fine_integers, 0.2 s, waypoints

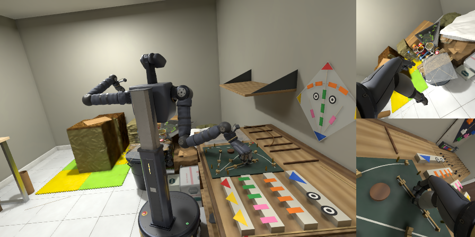R -142 -622 879, 3 -3 -100, -47 -88 1, 2, tips 15 40 124, 24 61 125, 6 53 125, -10 42 59, -22 40 53. L 319 500 1210, 0 -1 -100, -97 -26 0, 96, tips 15 12 123, 21 -106 124, 4 -106 125, -13 -107 122, -28 -104 102. Base. Camera -1091 -650 1427, 89 38 -27, 36 -93 -11
-14196,-62196,87922,30243,-7479,656,151,1528,4050,12423,2357,6132,12548,589,5270,12515,-979,4188,5881,-2177,4030,5348,31901,50005,120992,24901,-19090,58,9600,1509,1198,12309,2107,-10567,12423,400,-10620,12530,-1252,-10689,12155,-2813,-10439,10221,0,0,0

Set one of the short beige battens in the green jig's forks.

-14208,-62189,87845,30254,-7490,656,195,1526,3938,12429,2357,6231,12548,594,5372,12515,-988,4157,5901,-2154,4031,5338,31901,49969,121012,24904,-19091,57,9600,1509,1198,12309,2107,-10566,12423,400,-10620,12530,-1252,-10689,12155,-2813,-10439,10221,-2,-1,-1
